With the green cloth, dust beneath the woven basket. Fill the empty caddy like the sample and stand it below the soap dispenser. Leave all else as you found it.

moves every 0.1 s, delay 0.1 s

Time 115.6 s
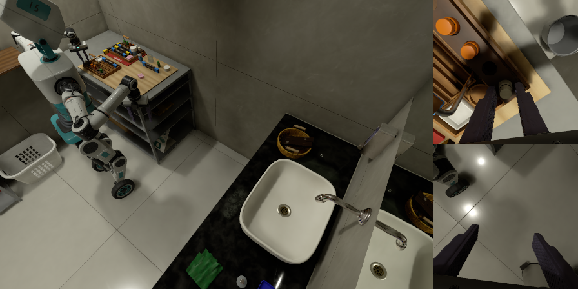C552 R390746480500600500600500503087e352694417 L221781676493599515409500459030e168701621

L500481500
L500466500
L501454499
L508449496
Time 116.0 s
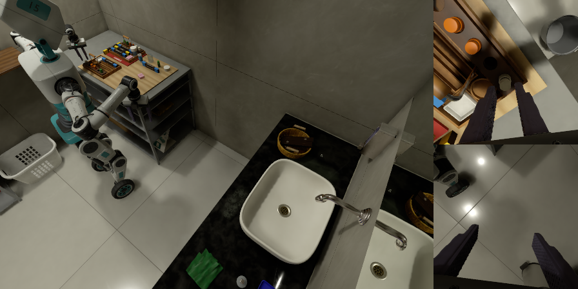C552 R390746480500600500600500503087e352694417 L221773676493599515409500459030e167700620

L517453491499500500503
L532470484498500499500
L546489476497500499500
L553499473497499499500
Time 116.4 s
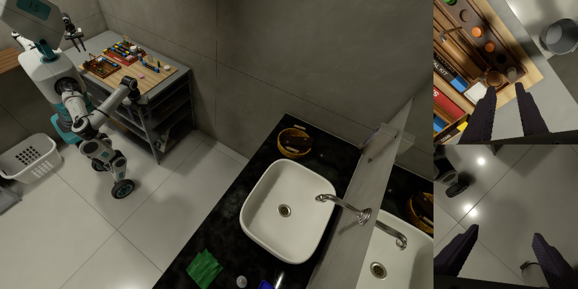C552 R390746480500600500600500503087e352694417 L229754672494599514409500459033e170699623

L554501472497500499500
L553501472497500499500e535493524
L553500473497500499500e538490523
L553500473498500498503
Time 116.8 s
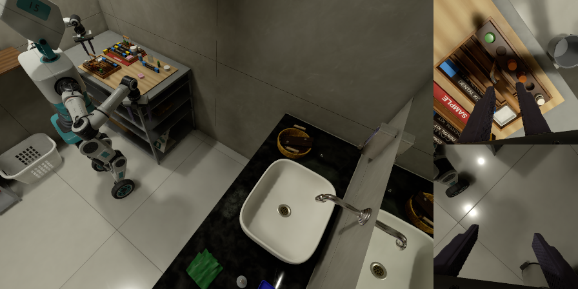C552 R390746480500600500600500503087e352693417 L252753660495599510409499459033e184697634

L553500473498500498504
L552501472497500498500
L553500473497500498500
L553500473497500498500e550492510
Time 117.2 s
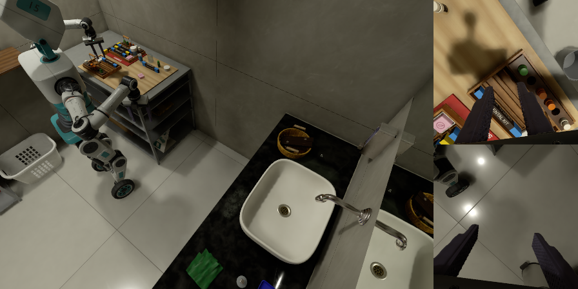C552 R390746480500600500600500502087e352694417 L276753647496600507409500458037e203694643

L553500473497500498500
L553500473
L552502473498500498503
L549509474497501498500
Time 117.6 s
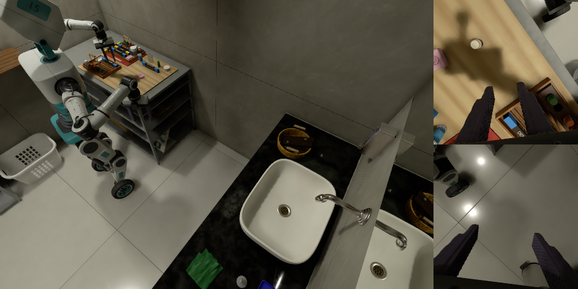C552 R390746480500600500600500502087e352694417 L299753635498600503409499458037e227691646

L543518478
L526533487499500499500
L510544495
L501538500e498513501
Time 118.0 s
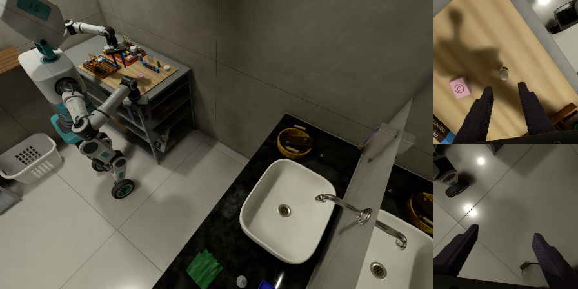C552 R390746480500600500600500503087e352694417 L317762626499600500409499459040e245695644

L499524501e498508501
L500511501500500499500e497505501
hold
hold
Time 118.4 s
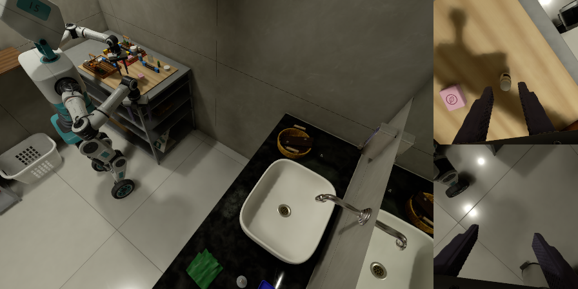C552 R390746480500600500600500503087e352694417 L317774626500600500409500459040e245699644

L499500500
L499501500
L500508500
L500516500
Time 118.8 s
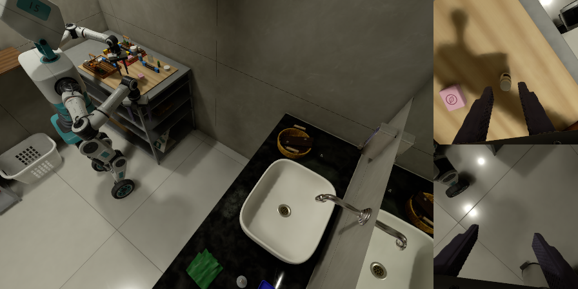C552 R390746480500600500600500503087e352694417 L317774626500600500409500459040e245700644

L500520500
L500518500
L500511500
hold
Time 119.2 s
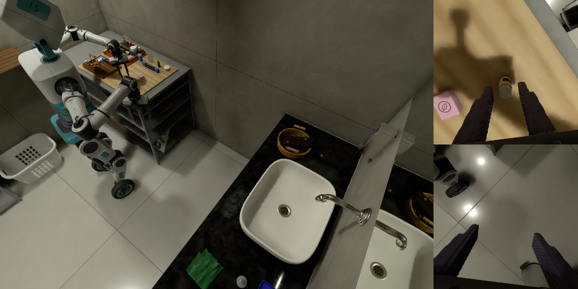C552 R390746480500600500600500503087e352694417 L317782626500600500409500459040e245703644

hold
L500500500500500500476
hold
hold
hold
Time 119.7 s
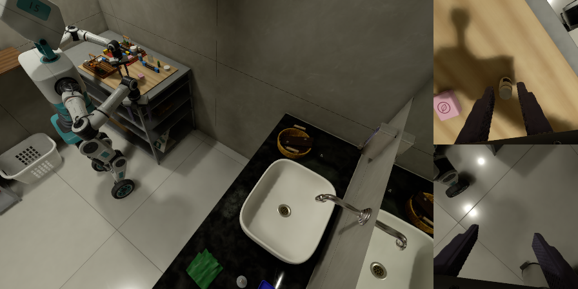C552 R390746480500600500600500503087e352694417 L317782626500600500409500459025e245704644

hold
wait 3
L500491500
L500481500
L500465500
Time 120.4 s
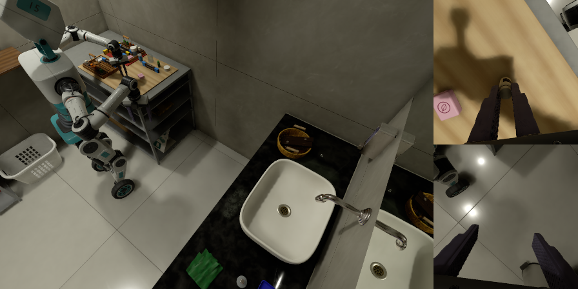C552 R390746480500600500600500503087e352694417 L317781626500600500409500459018e245703644

L500452500
L500444500
L499442500
L495443503500498500500e496472498
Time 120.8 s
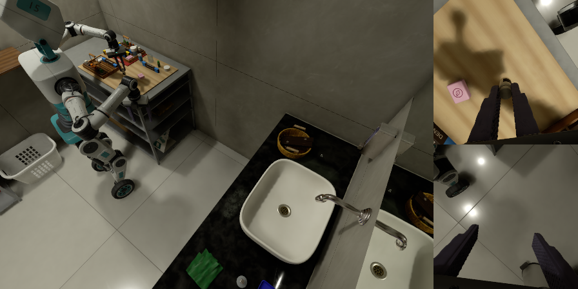C552 R390746480500600500600500503087e352694417 L317762626500600500409500459018e244695644

L487448506500496500500
L470466515500490500500
L455487523500484501500
L447498526499482501500
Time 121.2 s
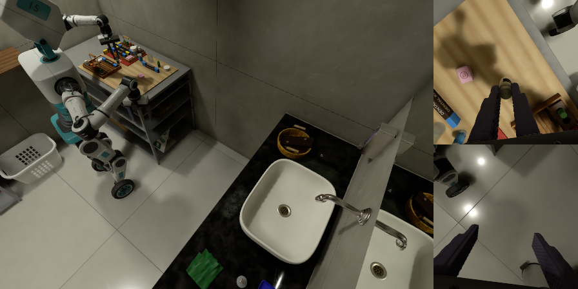C552 R390747480500600500600500503087e352694417 L310740629501600500412501452018e237685644

L446500526500482500500
L447500526500482500500
L447500526500481501500
L447500527500481501500
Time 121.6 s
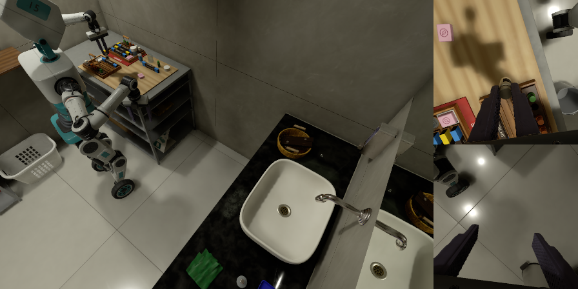C552 R390746480500600500600500503087e352694417 L287740641501600500429501430018e213689645

L446500527500482501500
L446500526500482501500
L447500526500482501500
L447500526500482501500
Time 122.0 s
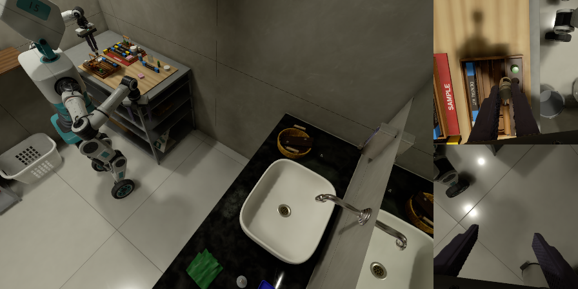C552 R390746480500600500600500503087e352694417 L263740653501600500452500412018e192693639

L447501526500482501500
L447503526500482501500
L450508525500483501500
L465526518501488501500
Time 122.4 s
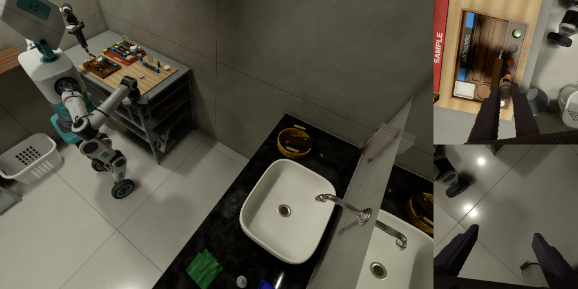C552 R390746480500600500600500502087e352694417 L240740664500600499478499402018e178697630

L482545509501494500500
L494554503e490506491
Re501499500 L499552501500499501500e495505495
L500539500e498503497
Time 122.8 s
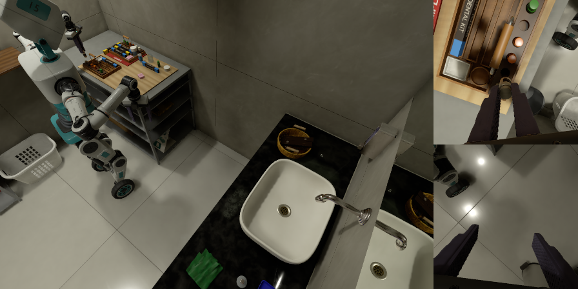C552 R390746480500600500600500503087e352694417 L229757669500600500490500401018e171700624

L501523500e499501498
L500511499
hold
hold
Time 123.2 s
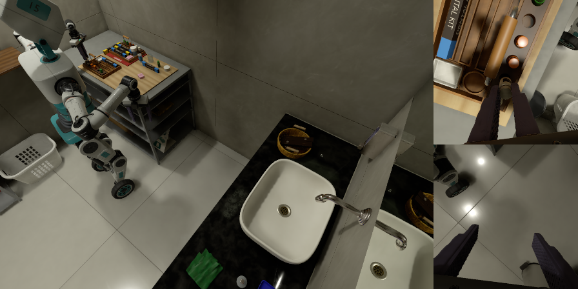C552 R390746480500600500600500503087e352693417 L229769669499600499490499400018e171701623

hold
L501503500501500499500
L502507500
L501509500
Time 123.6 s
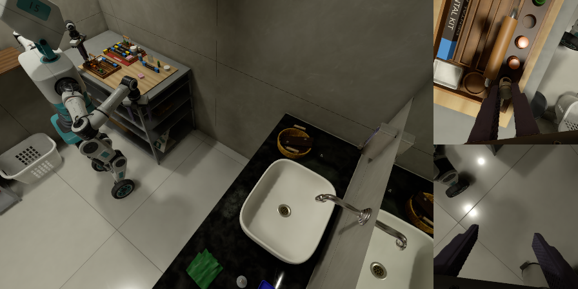C552 R390746480500600500600500503087e352693417 L230770669500600500490500400018e170701623

L500510500
L500513500
L500516500
L500517501
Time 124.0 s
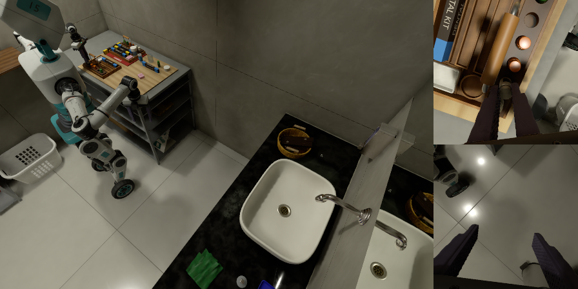C552 R390746480500600500600500503087e352693417 L230776669500600500490500400018e170701623

L500516500
L500510500
hold
hold
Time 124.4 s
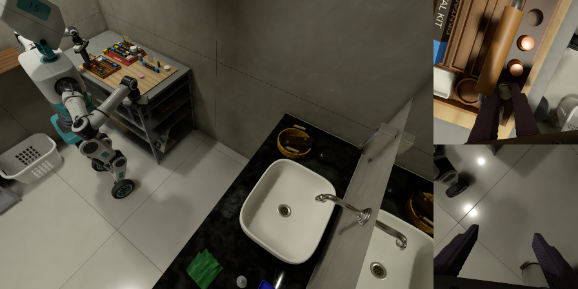C552 R390746480500600500600500503087e352693417 L230781669500600500490500400018e171701624

L500500500500501500512
hold
hold
hold
hold
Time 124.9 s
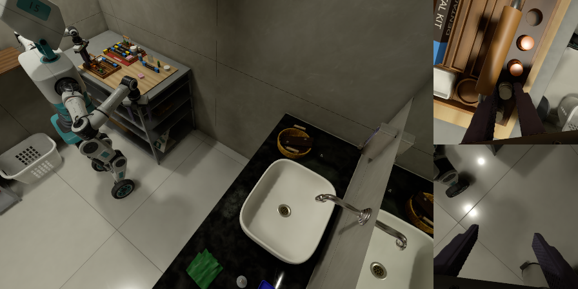C552 R390746480500600500600500503087e352693417 L230781669500600500489500401030e171701624

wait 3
L500492500
L500481500
L500466500
L500452500
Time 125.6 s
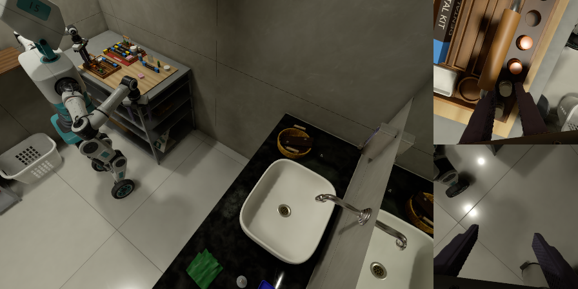C552 R390746480500600500600500503087e352693417 L230777669500600500489500401030e171700623

L501444500
L506445499499499500505
L524459495499495500500
L542476490500492501510
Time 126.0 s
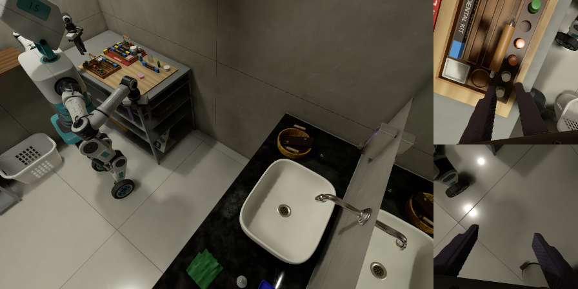C552 R390746480500600500600500503087e352693417 L231754669501600500490500400030e171700624

L554489488500490501500
L558497487499489500504e537489525
L558500487500489500500e539487523
L558500487500489500505e542488521
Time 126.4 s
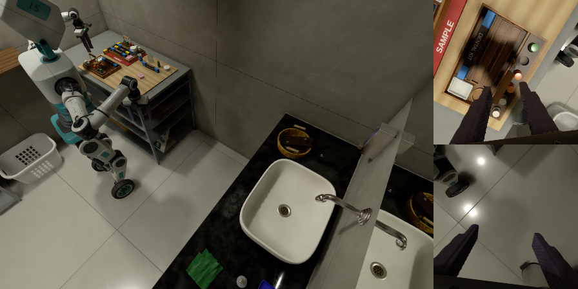C552 R390746480500600500600500503087e352693417 L252748664500600500504500400044e185696635

L558500486500489499500
L558500487500489499505
L558501487500489499500
L558501487500489499505
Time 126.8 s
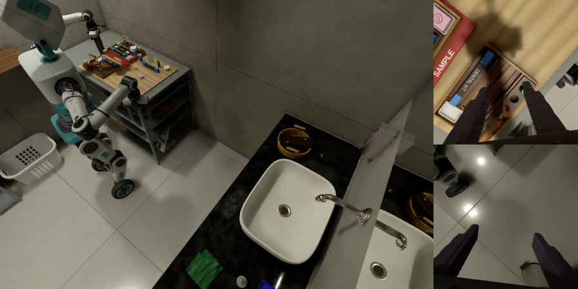C552 R390746480500600500600500503087e352694417 L278747658500600500521500402054e205691643

L558500487500489499500
L558500487500489500504
L558500487500489500500e555492496
L558500487501489499505
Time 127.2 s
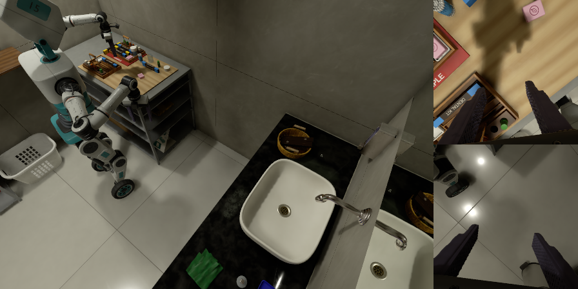C552 R390746480500600500600500503087e352694417 L304748652499600499538500407063e230689646

L558499487501489499500
L557502487500489499504
L552511489500490499500
L544523491501492499500
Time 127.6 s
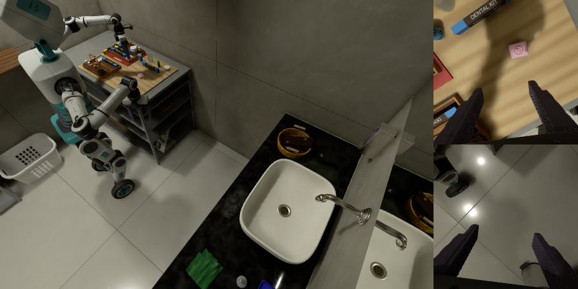C552 R390746480500600500600500503087e352693417 L329748646499600499553500415072e255687640

L526540496501495499500
L508553500
L500558502
L499553501
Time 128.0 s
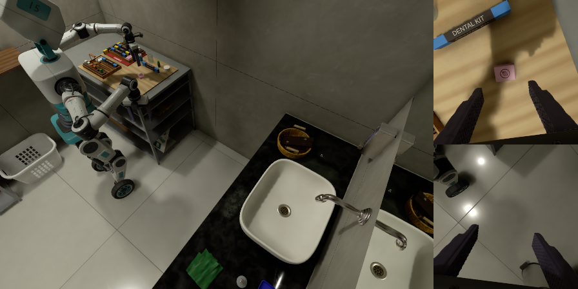C552 R390746480500600500600500503087e352693417 L341764643499600499560500420072e267695634

L499539500
L500524500
L500511501
hold
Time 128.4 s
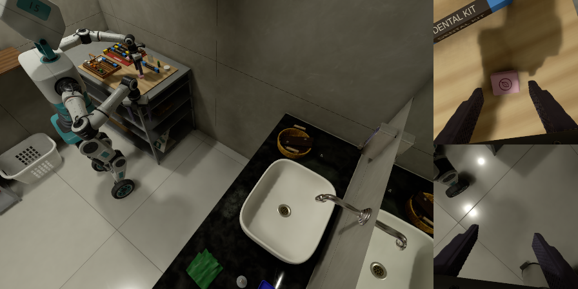C552 R390746480500600500600500503087e352693417 L341782644500600500560500420072e268704634

hold
hold
L500507500
L500515500
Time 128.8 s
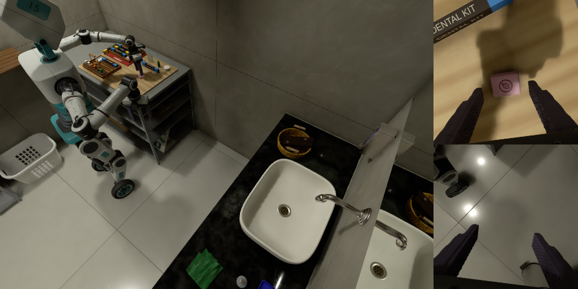C552 R390746480500600500600500502087e352693417 L341783644500600500560500420072e267704634

L500518500
L500515500
L500509500
L500503500
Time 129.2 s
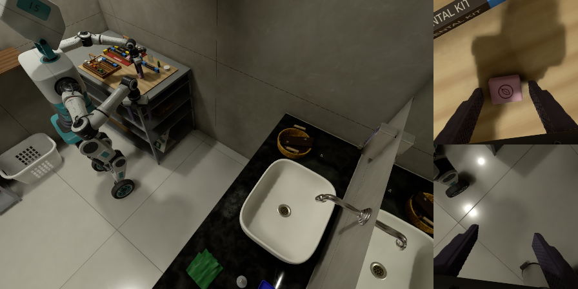C552 R390746480500600500600500503087e352693417 L341790644500600500560500420072e268708634

hold
L500500500500500500476
hold
hold
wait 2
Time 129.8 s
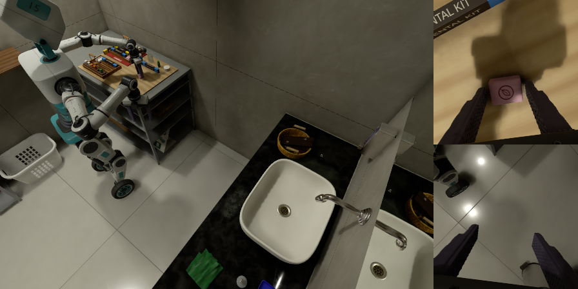C552 R390746480500600500600500503087e352693417 L341790644500600500560500420051e268708633

hold
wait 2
L500492500
L499482501
L492470505500503500500
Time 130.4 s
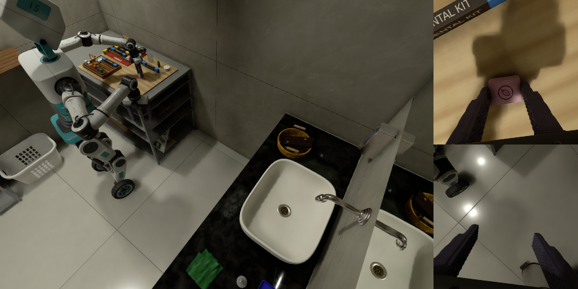C552 R390746480500600500600500503087e352693417 L341788644500600500560500420050e268707634

L482464510500507500500
L468469517500511500500
L456481523500515501500
L451492527500517501500
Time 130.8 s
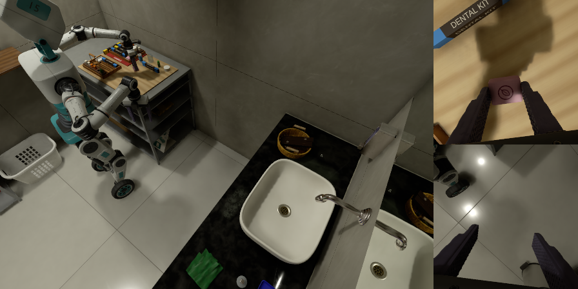C552 R390746480500600500600500503087e352693417 L331775649500600500549500413050e259700639

L450498527499518500500
L449501527499518500500
L449501527500518501500e457497506
L449500527500518501500e457495503
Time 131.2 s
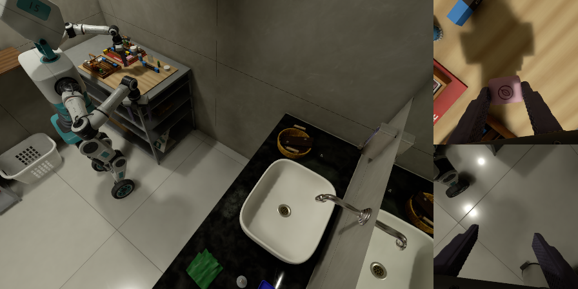C552 R390746480500600500600500503087e352693417 L309774662501600500523500403050e237699646

L450499527500517500500
L450500528500517500500
L450500528500518501500
L450500527500518501500
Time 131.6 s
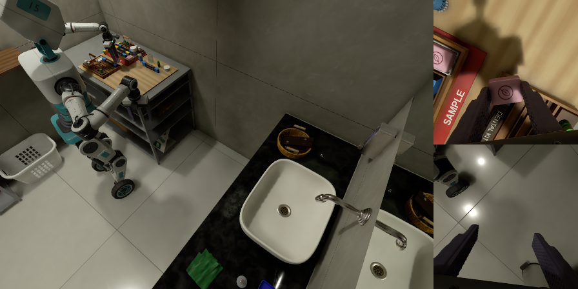C552 R390746480500600500600500502087e352693417 L286773674501600500496500400050e218698646

L450500527500518501500
L449501528500518501500
L449501528500518500500
L450500527500518500500
